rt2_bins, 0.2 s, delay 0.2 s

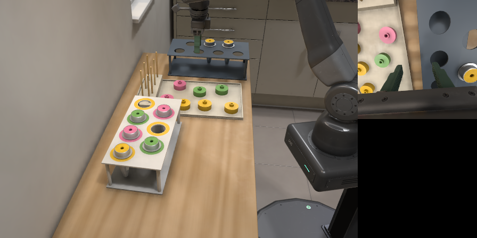R 425 -463 146, 0 0 -100, -29 -96 -1, 58. Base. Camera 695 778 737, -12 -79 -60, -99 16 -1

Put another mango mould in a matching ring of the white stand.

0 107 98 128 128 128 128 120 128 128 128
